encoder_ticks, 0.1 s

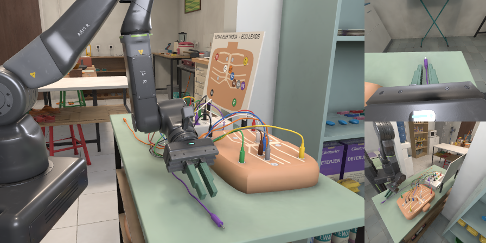R joints 73 55 120 -98 59 -6, 9 -445 45, -76 -41 -50, -47 88 0, 13. Torso joints 445. Camera -551 -450 342, 96 9 -26, 10 -100 0
2874,2671,3410,938,2720,1978,13,445

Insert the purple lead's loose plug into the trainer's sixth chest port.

2897,2676,3405,915,2717,1979,13,445
